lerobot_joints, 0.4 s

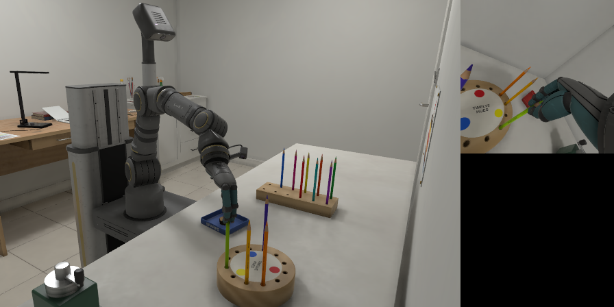R joints 22 13 4 88 -35 37 45, 557 -219 941, 17 -15 -97, 70 -67 23, 0, tips 13 33 104, 20 45 105, 6 47 105. Torso joints 356. Base. Camera 891 -728 1252, -52 80 -28, 83 55 3
{"j1.pos": 22.0, "j2.pos": 13.1, "j3.pos": 4.1, "j4.pos": 87.7, "j5.pos": -34.5, "j6.pos": 36.9, "j7.pos": 45.3, "grip.pos": 0, "thumb_x.pos": 12.5, "thumb_y.pos": 33.4, "thumb_z.pos": 103.9, "index_x.pos": 19.8, "index_y.pos": 45.5, "index_z.pos": 105.3, "middle_x.pos": 5.6, "middle_y.pos": 47.0, "middle_z.pos": 104.7, "t1.pos": 356.0, "forward.pos": 0.0, "left.pos": 0.0, "turn_left.pos": 0.0}

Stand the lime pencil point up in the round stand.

{"j1.pos": 22.4, "j2.pos": 13.9, "j3.pos": 4.1, "j4.pos": 86.7, "j5.pos": -34.0, "j6.pos": 36.9, "j7.pos": 44.6, "grip.pos": 3, "thumb_x.pos": 12.5, "thumb_y.pos": 32.6, "thumb_z.pos": 103.8, "index_x.pos": 20.0, "index_y.pos": 47.3, "index_z.pos": 105.5, "middle_x.pos": 5.6, "middle_y.pos": 48.7, "middle_z.pos": 104.9, "t1.pos": 355.9, "forward.pos": -0.1, "left.pos": 0.0, "turn_left.pos": 0.0}
